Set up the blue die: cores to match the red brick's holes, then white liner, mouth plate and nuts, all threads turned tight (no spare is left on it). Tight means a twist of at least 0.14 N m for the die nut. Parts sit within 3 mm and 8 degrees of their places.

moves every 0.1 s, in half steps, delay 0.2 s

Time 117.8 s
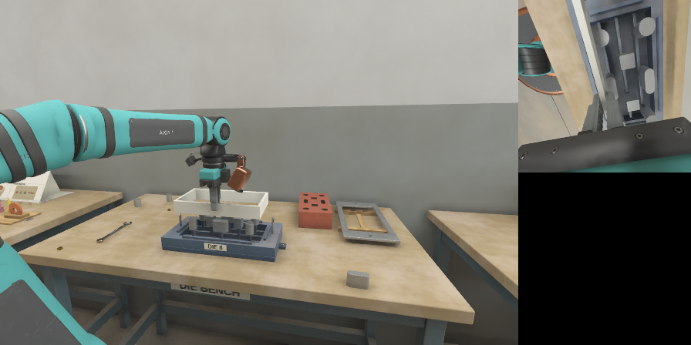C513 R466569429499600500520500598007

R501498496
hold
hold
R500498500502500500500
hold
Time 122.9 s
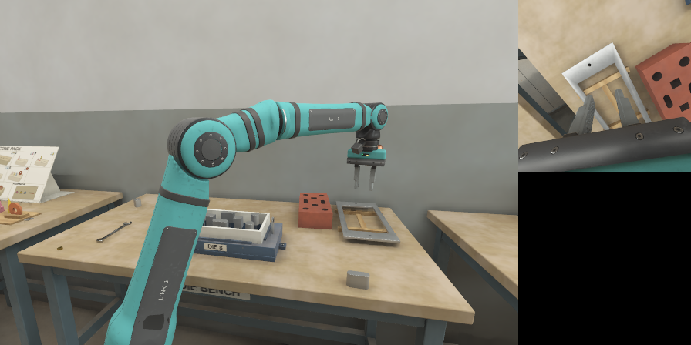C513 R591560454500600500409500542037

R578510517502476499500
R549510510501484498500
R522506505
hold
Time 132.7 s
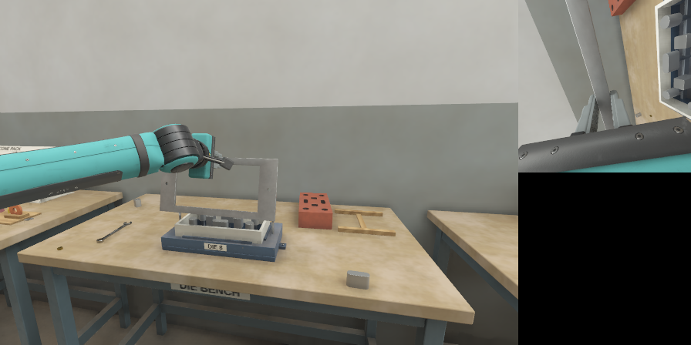C513 R467535434520527594494596474020

R502510498
hold
hold
hold
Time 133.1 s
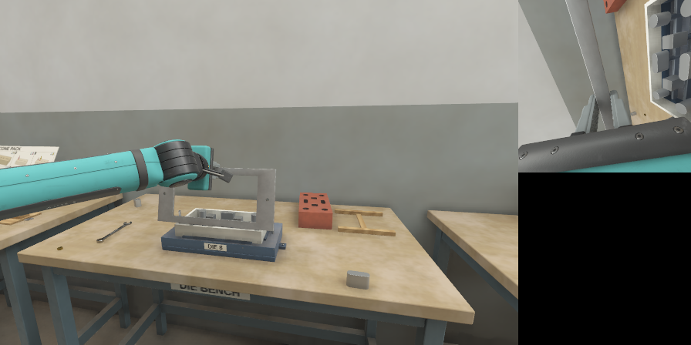C513 R467540434520527594494596473020

hold
hold
R503494497
R505494497
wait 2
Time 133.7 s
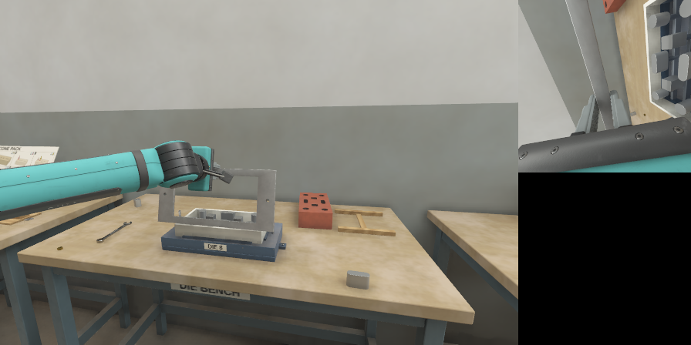C513 R467541434520527594494596473020

hold
hold
R502500500
R503508503
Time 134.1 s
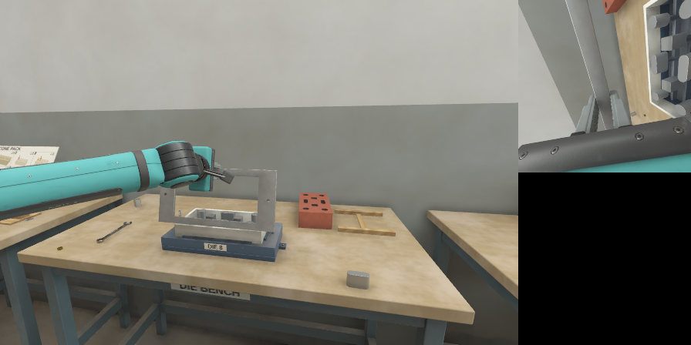C513 R467541434520527594494596473020

R502522510496500501500
R504528518492498502500
R508528529483498505500
R510520539475498507500
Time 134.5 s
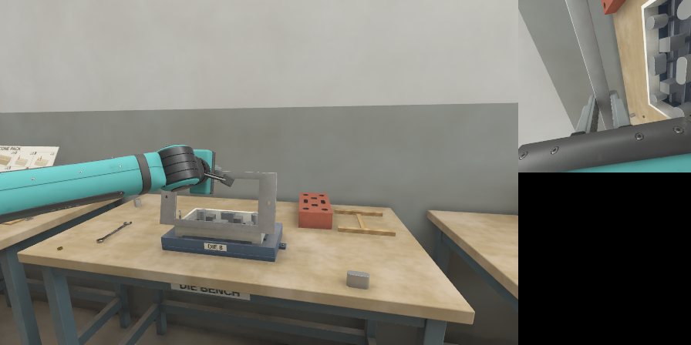C513 R468545436520530593494595471020

R512516545465500508500
R510516545463498509500
R510520543461498509500
R509524541459498509500
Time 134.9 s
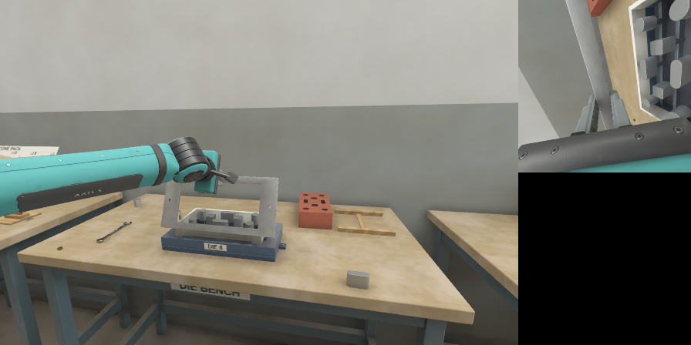C513 R470550444518550585490587451020

R510526537459500507500
R510528535459500509500
R507532533459500509500
R507536533459500509500
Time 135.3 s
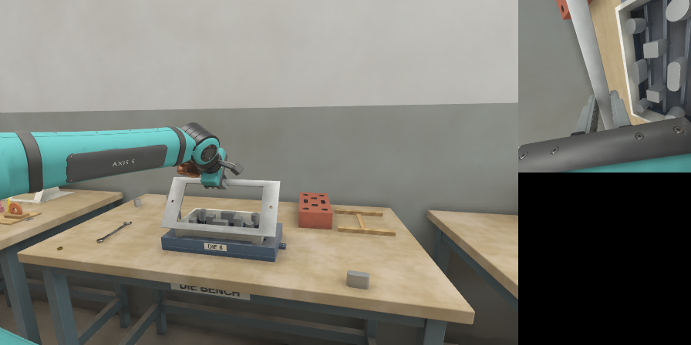C513 R471555450515568572486573433020

R505538532459500509500
R506540529459500511500
R506542527459498511500
R505542525459500511500
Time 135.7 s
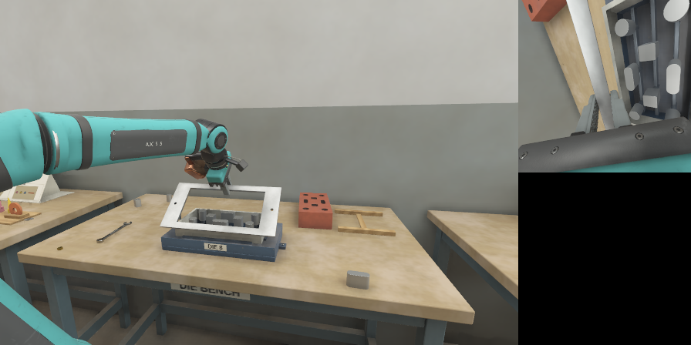C513 R472563456512585552482553417020

R502538520465498508500
R501530516471498506500
R500520508479498505500
R501510506486500503500
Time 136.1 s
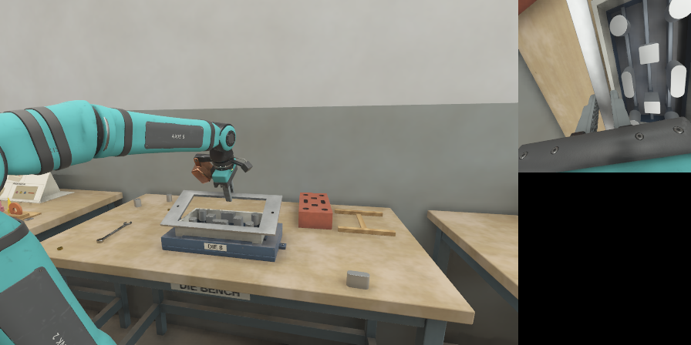C513 R473571460507595532480532407020

R500504500492500502500
hold
hold
hold
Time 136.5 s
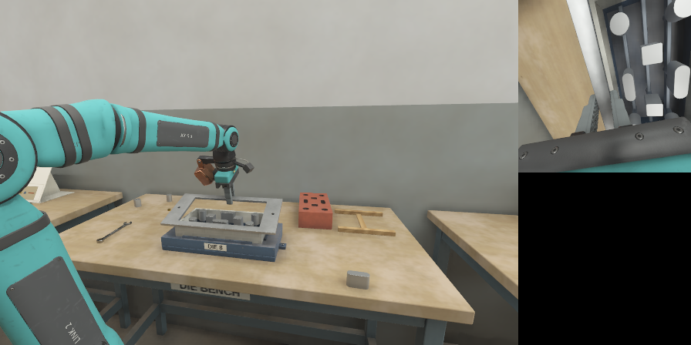C513 R473573461506597525480526406020

R498498498496500501500
R498502500492500502500
R498506500489500504500
R500508500487500505500
R500510500484500503500
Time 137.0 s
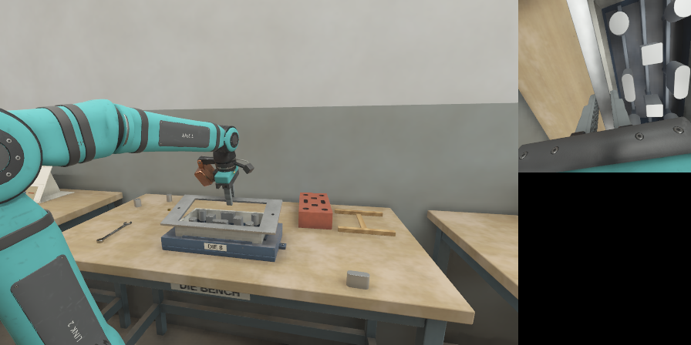C513 R473575461505598521480521404020

R500512500480500504500
R500514498478500505500
R500516498475500505500
R498524498473500506500
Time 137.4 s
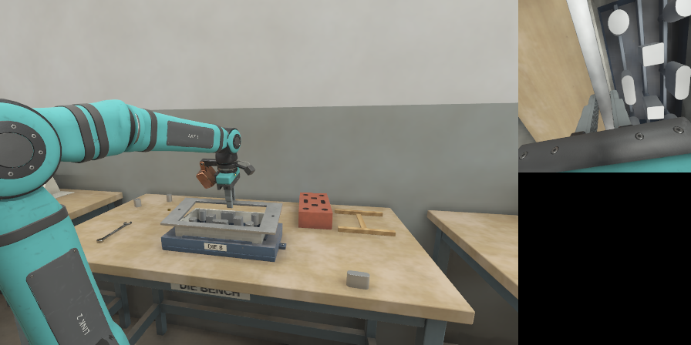C513 R473578462503599512479512403020

R497524497473500506500
R497520497477500507500
R499512496485500505500
R500504498
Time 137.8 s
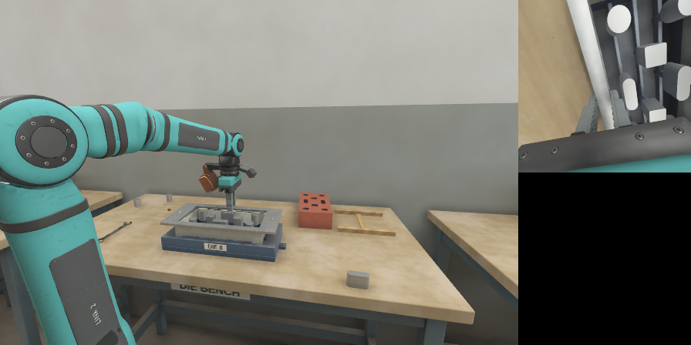C513 R473583462500600496479496402020

R500504498494500501500
hold
hold
R500510498496500501510
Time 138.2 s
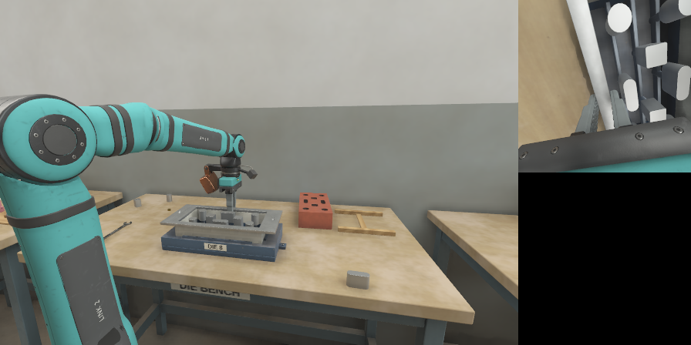C513 R473584462499600494479494402020

R500510498496500501506
hold
hold
R499496496
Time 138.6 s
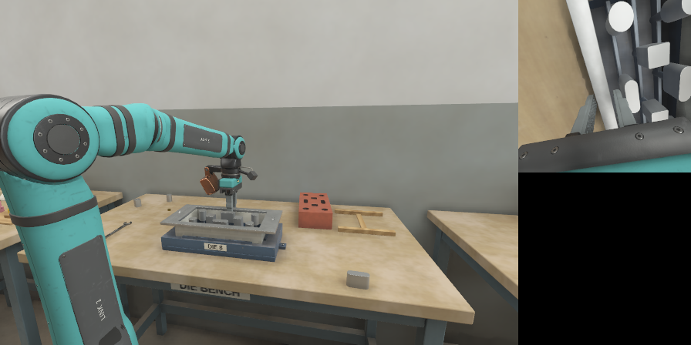C513 R473585462498600492479492402026

R500486498
R498472498
R491456504502496500500
R480450510502490500500
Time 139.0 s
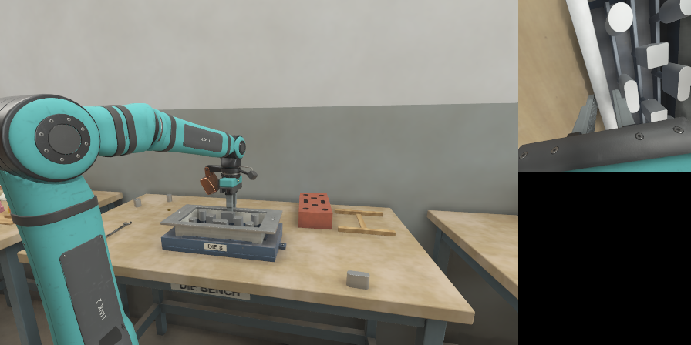C513 R473582462498600492479492402026

R457462529502478500500
R434480547502468500500
R409494567502456500500
R393498579502448500500
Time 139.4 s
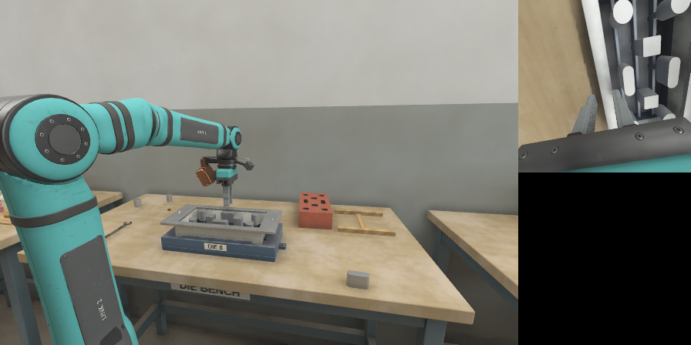C513 R465577468500600493493493400026

R383498586504444502500
R379498588504442502500
R378498588504442503500
R379498587503442503500
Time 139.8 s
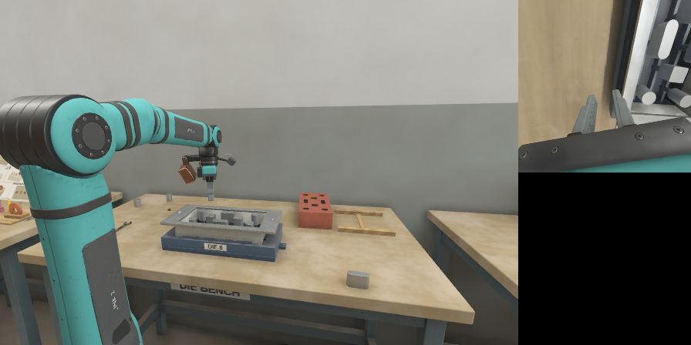C513 R448576481502600495523494403026

R378498588505442504500
R379498587505442504500
R378500586504442505500
R379502588504442505500
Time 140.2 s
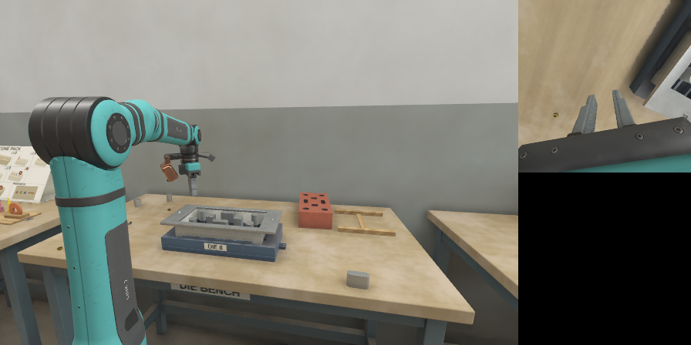C513 R426576497503600497555496417026

R380512586503442505500
R386526582502444504500
R408550567503454503500
R432566550502466503500
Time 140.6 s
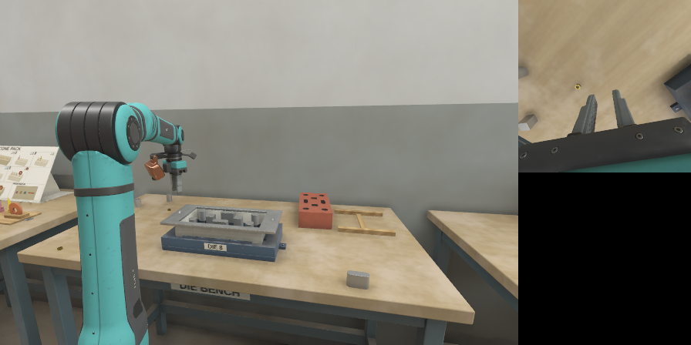C513 R405578512501600499581498441026

R462564526502480503500
R483548510
R496526502
hold
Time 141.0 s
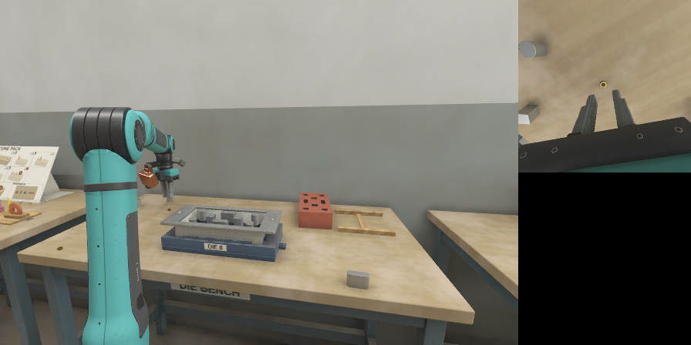C513 R396590519500600500589500455026

hold
hold
R501508497500498500500
R501520497500496500500
R501540497500494500500
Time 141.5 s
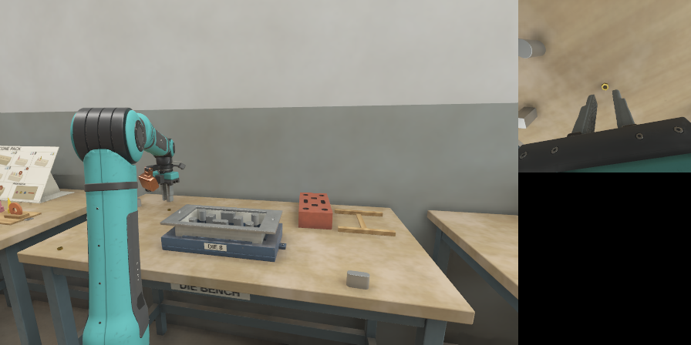C513 R396591519500600500589500455026

R503550496500494500500
R503548496
R502536499
R502520499
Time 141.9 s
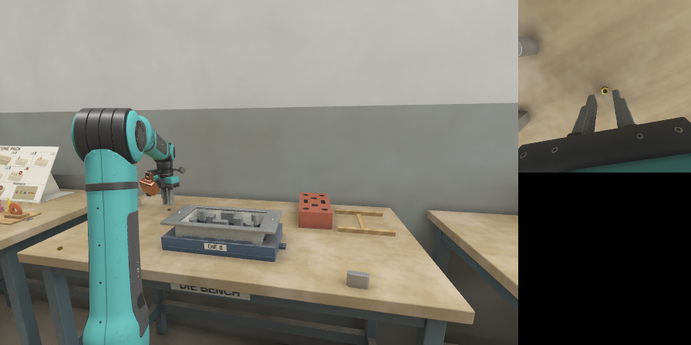C513 R396598519500600500591500458026

hold
hold
hold
R501498497500500500474
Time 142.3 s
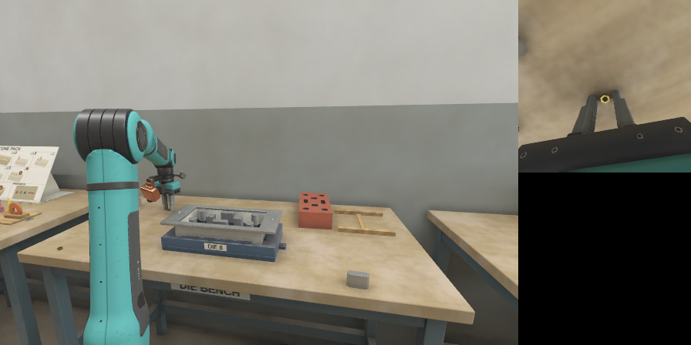C513 R396602519500600500591500458026

hold
hold
hold
hold
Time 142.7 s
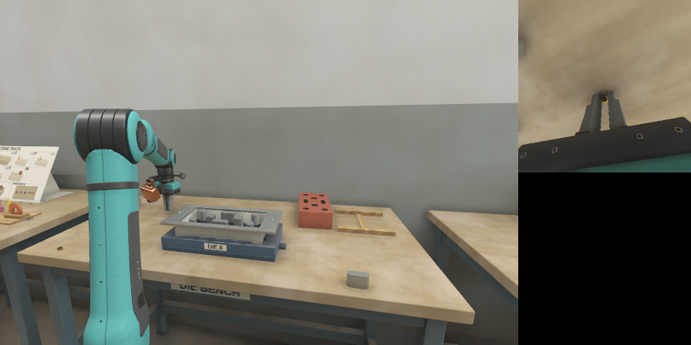C513 R396602519500600500591500458012

hold
R501486497
R501470497
R501442497
R502418495
R508394485500498500500
R516382468
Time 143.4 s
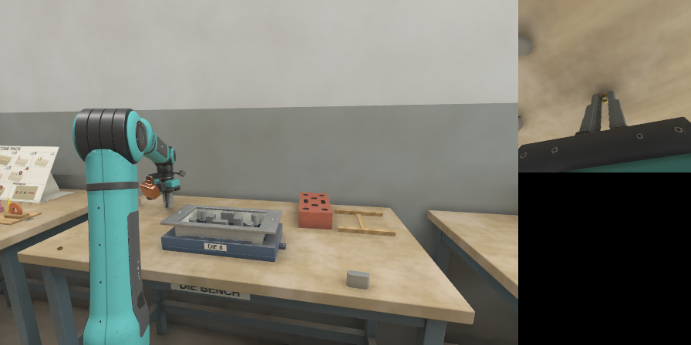C513 R396597519500600500591500458012

R530388442502496499500
R543408417502494499500
R555438394500492500500
R560464382500490500500
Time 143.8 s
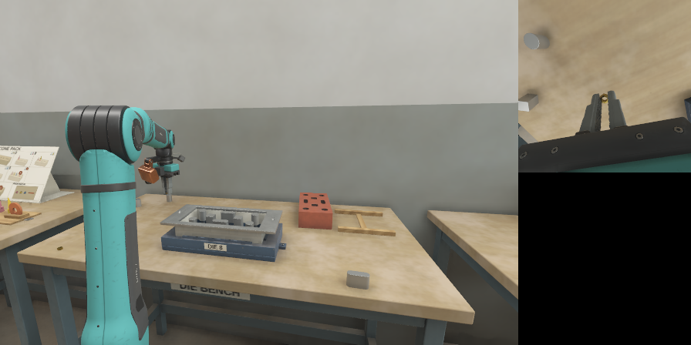C513 R399577512500600500591500460012

R563486376498490501500
R563494373500490500500
R565498373500490500500
R566498372499490498500
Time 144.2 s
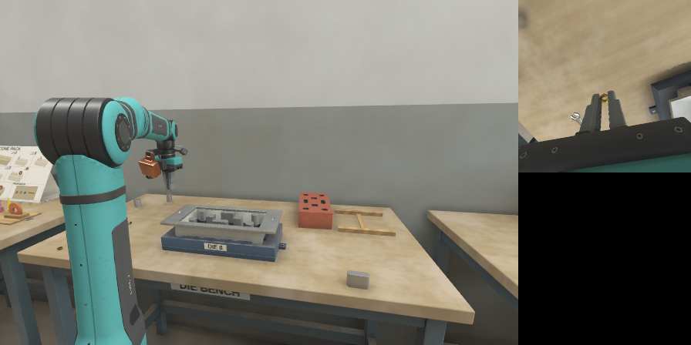C513 R411571489499600501594501466012

R566498373497492499500
R563498376497492499500
R557500386499492498500
R550500401499492498500
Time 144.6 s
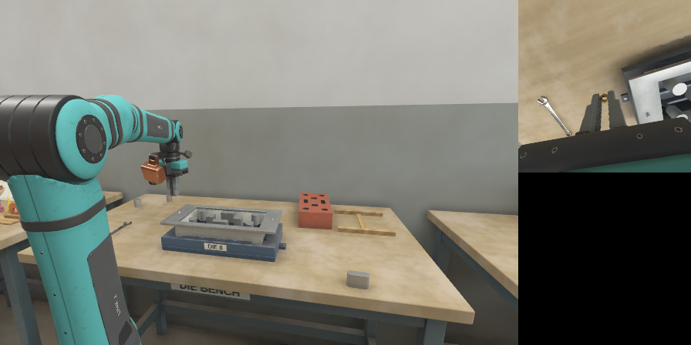C513 R423571467499600500596501471012

R537502427
R524502452
R512502476500498500500
hold
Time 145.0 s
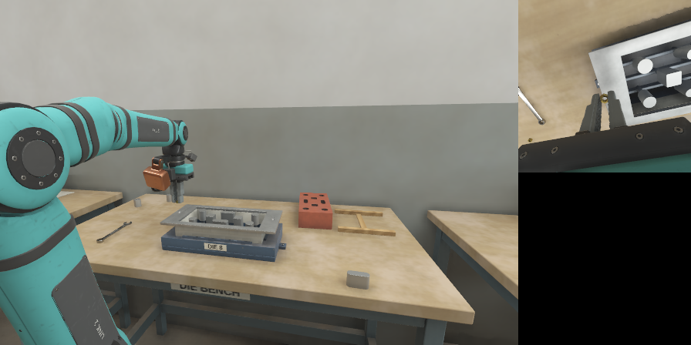C513 R430572453500600500597500475012

hold
hold
hold
hold
R497498497
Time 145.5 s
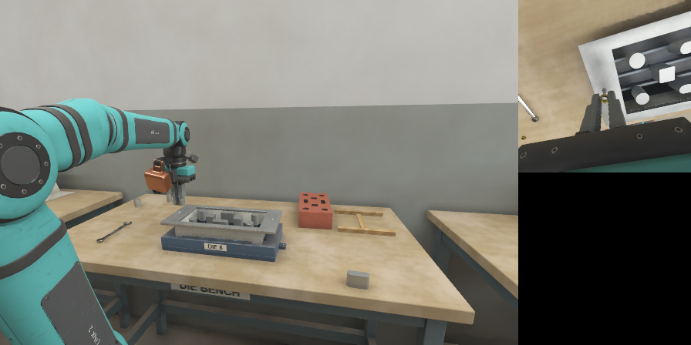C513 R431572452500600501597500475012

hold
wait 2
R500506498
R500514498
R500522498
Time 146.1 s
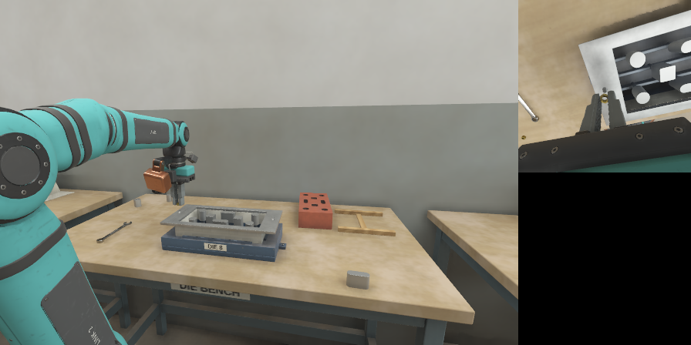C513 R430572452500600501597500475012

R500524500
R500520500
R500516500500508500500
R500508498500544500500
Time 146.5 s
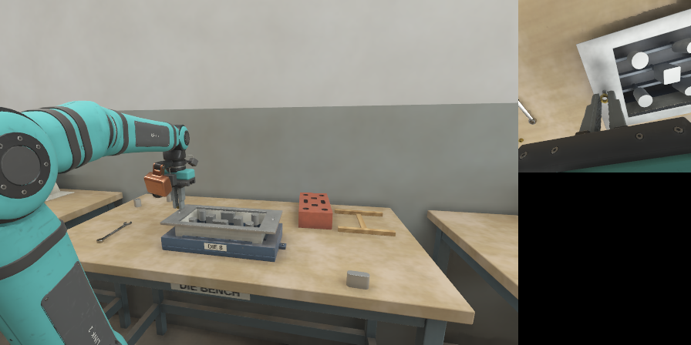C513 R430577452500600501597500475012

R499504498500586500500
R499500498500616500500
R499500498500626500500
R499500498500628500500
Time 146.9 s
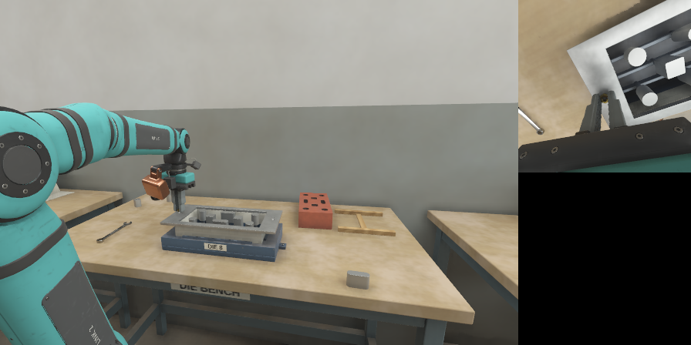C513 R431578452500600500584500446012

R500500497500628500500
R499500497500628500500
R499500497500628500500
R498500498500628500500
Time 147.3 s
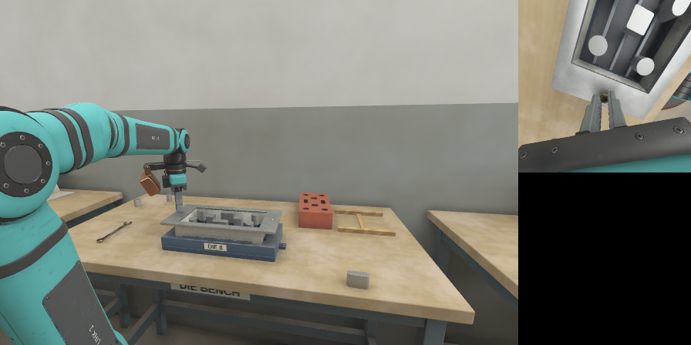C513 R431578452500600500521500402012

R500500498500628500500
R499500498502628499500
R499500498502630499500
R499500498502630499500
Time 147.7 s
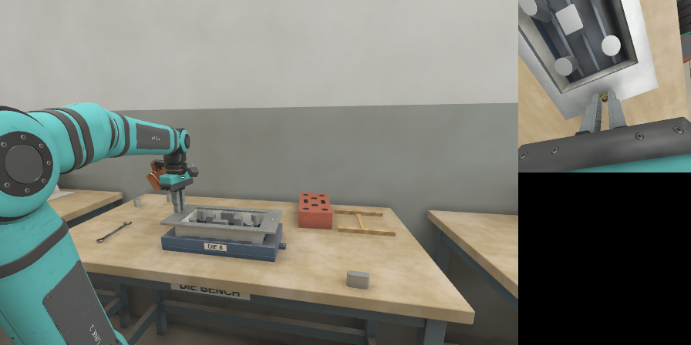C513 R431578452500600499446500416012

R500500497500628500500
R499500497500628500500
R499500497500628500500
R498500498500628498500
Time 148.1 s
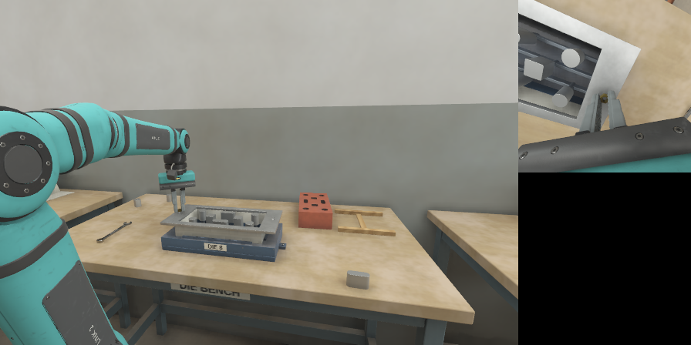C513 R430578452500600500401500489012

R498500498500628498500
R499500498500628500500
R499500498500628500500
R499500498500628500500
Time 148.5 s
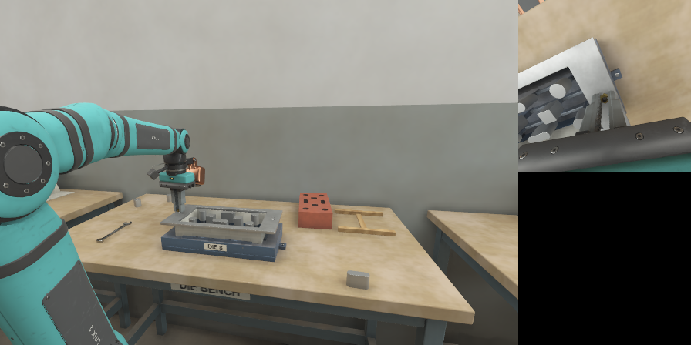C513 R430578452500600500422500563012

R498500499500628500500
R499500497500630500500
R499500497500630500500
R498500498500628500500
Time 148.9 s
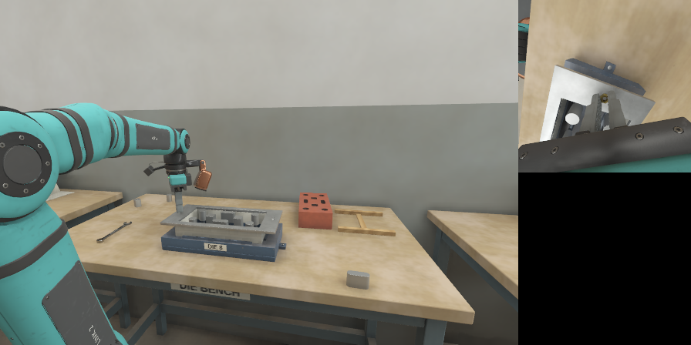C513 R430578452500600500490500600012

R500500498500628500500
R499500498498628501500
R499500498498628501500
R499500498500628500500
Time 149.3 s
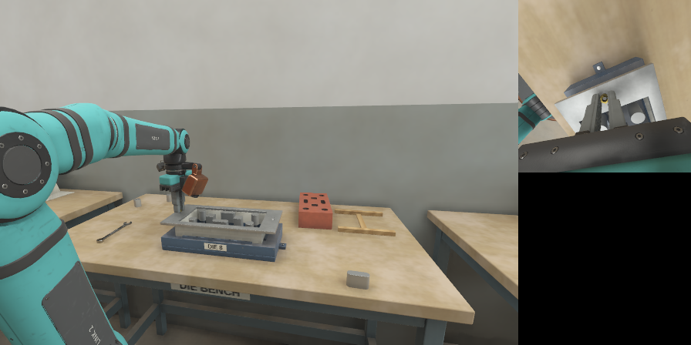C513 R430578452500600500564500577012

R498500499500622500500
R499500497500584500500
R499500498499542502500
hold
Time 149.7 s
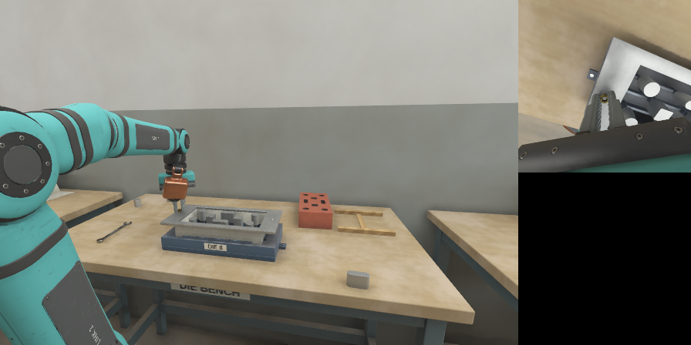C513 R430578452500600500598500521012

hold
R498500498500500500500
hold
hold
R498500498500500500510
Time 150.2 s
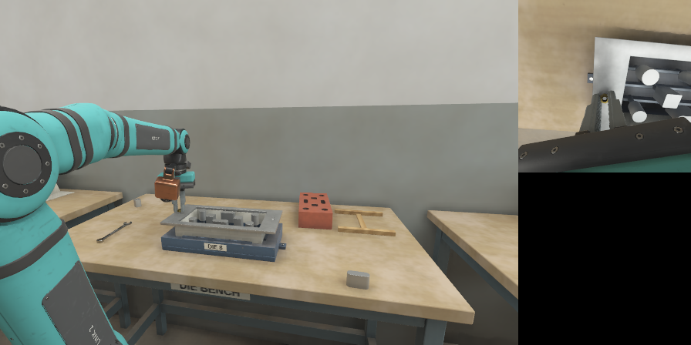C513 R430578452500600500599500510012

hold
hold
hold
R500498498500492500500
R500498498500460500500
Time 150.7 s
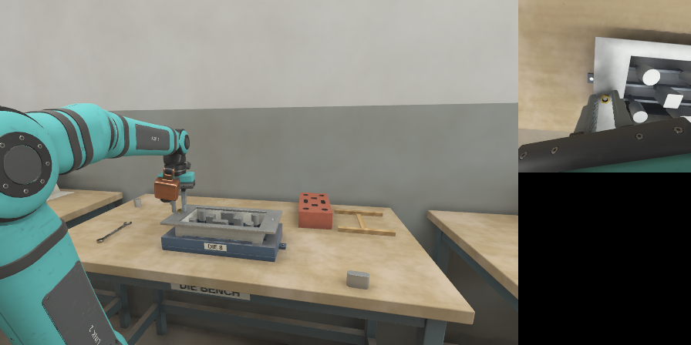C513 R430578452500600500599500511022

R500498498500422500500
R500498498500390500500
R501498498500374500500
R498498499500368500500
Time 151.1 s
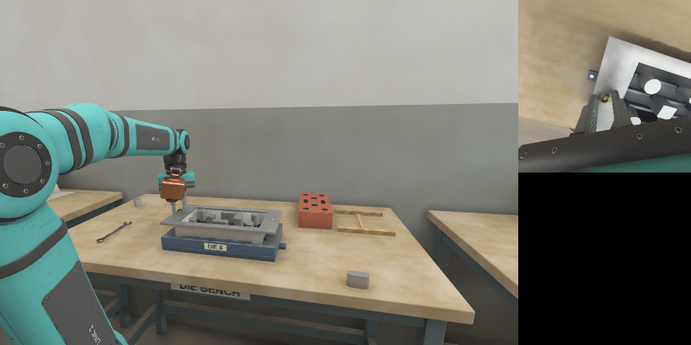C513 R430578452500600500588500547022

R498498499500366500500
R499498498500366500500
R501498497500366500500
R499498498502366499500
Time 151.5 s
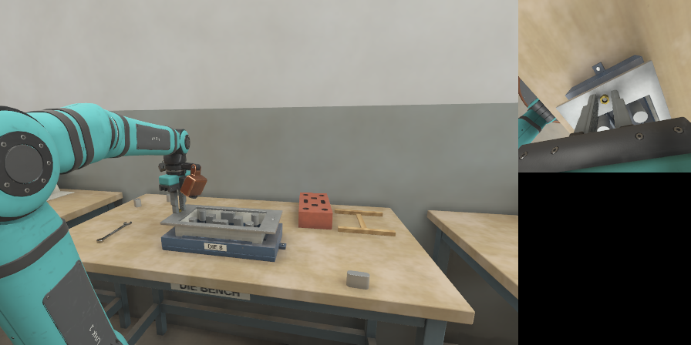C513 R430578452500600499516501599022

R500498498502366500500
R500498498502366500500
R501498498500366500500
R499498497500366500500
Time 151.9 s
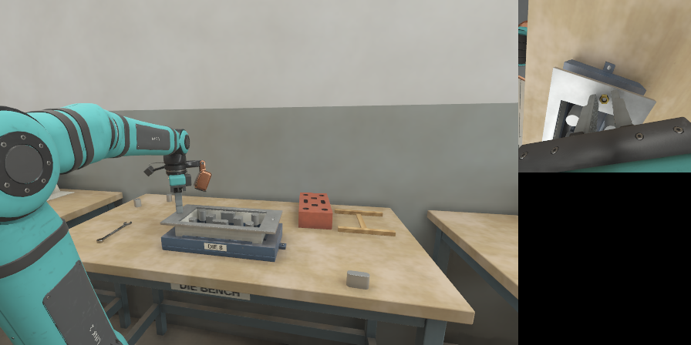C513 R430578452500600500446500584022

R500498497500364500500
R501498497500364500500
R499498498500366500500
R500498498500366502500
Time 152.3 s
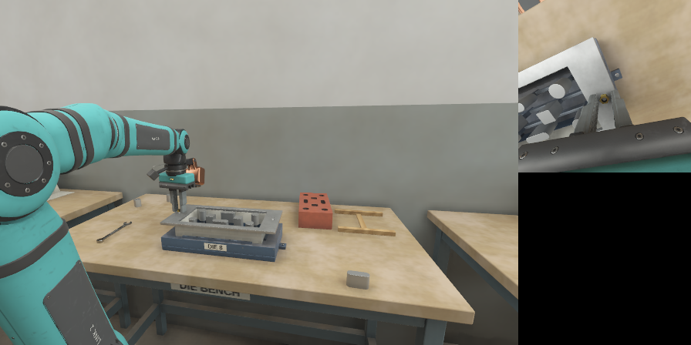C513 R430578452500600500401501517022

R500498498500366502500
R500498498500366502500
R499498497500366500500
R498498499500366500500
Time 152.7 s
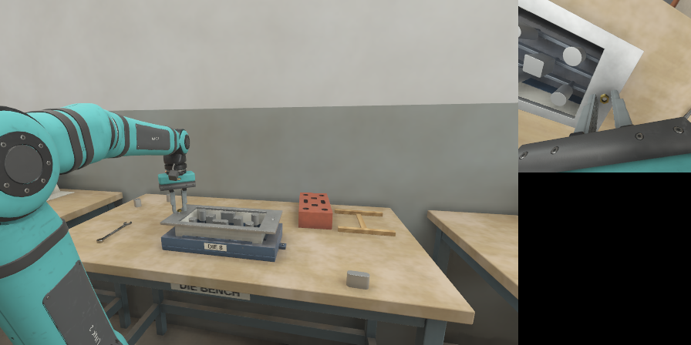C513 R430578452500600500421500439022

R499498498500364500500
R500498500501366502500
R501498498501366502500
R500498498500370500500
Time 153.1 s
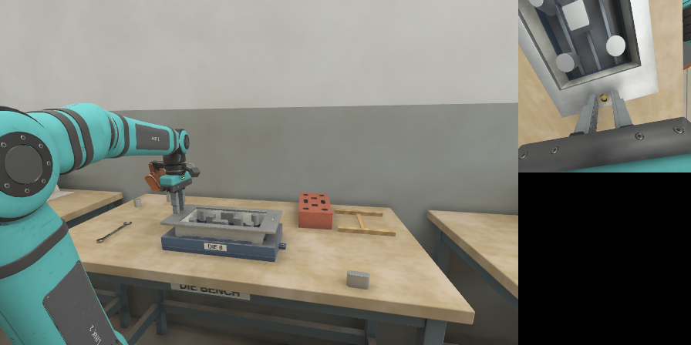C513 R430578452500600500492500400022

R500498498500398500500
R498498499500434500496
R501498498500470500500
hold
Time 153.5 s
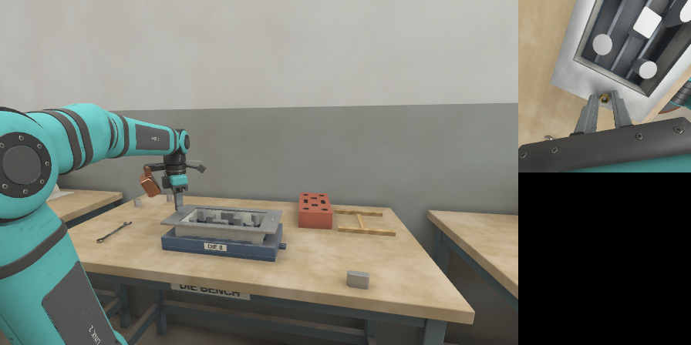C513 R430578452500600500555500416018

R500498497500498500500
R498498499500504500482
R498498499500530500500
R498498499500564500500
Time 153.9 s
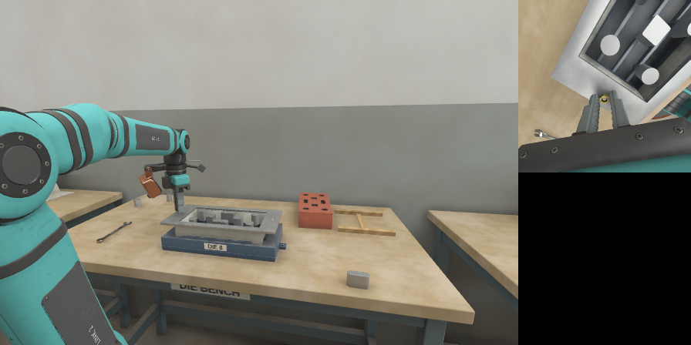C513 R430578452500600500559500419012

R499498497500598500500
R499498497500618500500
R501498498500628500500
R500498498500632500500
